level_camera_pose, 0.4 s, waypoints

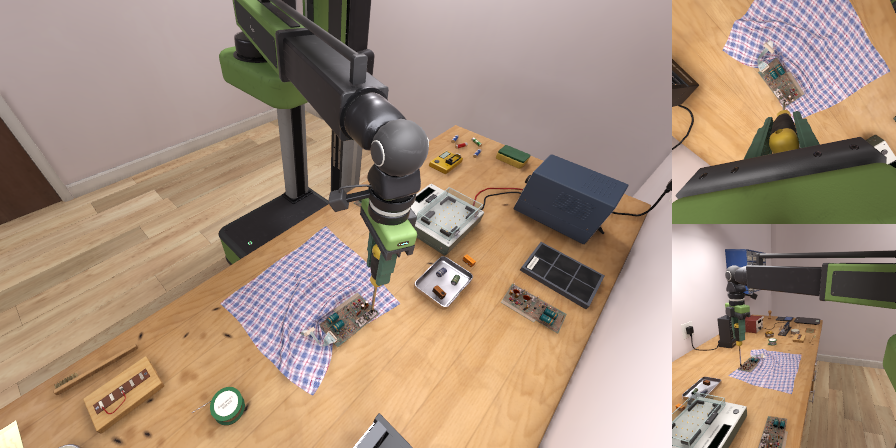R 91 483 371, 1 100 -1, -31 1 95, 33. Camera 646, 2 70 71, 100 -3 0
R523621343501600499469501595033

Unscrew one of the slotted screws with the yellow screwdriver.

R523621342500600500403500525000
